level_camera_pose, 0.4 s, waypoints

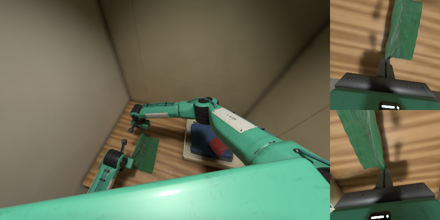R -153 765 415, 0 100 -4, -96 1 26, 2. L -211 766 204, 4 98 17, 97 0 -26, 2. Base. Head -9 52. Camera 880, 0 79 62, 100 0 0
R462691354500600496404501526002 L447691301504598517597500474002 B500500500 E500500

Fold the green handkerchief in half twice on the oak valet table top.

R462691354500600495404501527004 L447691301505598518597500474003 B500500501 E501501
